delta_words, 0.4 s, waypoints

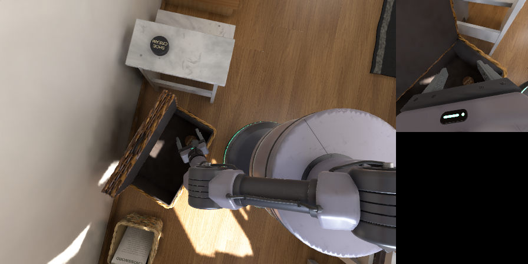R -53 1126 63, -25 78 57, 92 0 40, 86. Camera 1441, -1 100 7, 100 1 0

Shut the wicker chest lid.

R left 3 up 72 near 3 tipnear 1 cw 2 tipleft 2 close 52
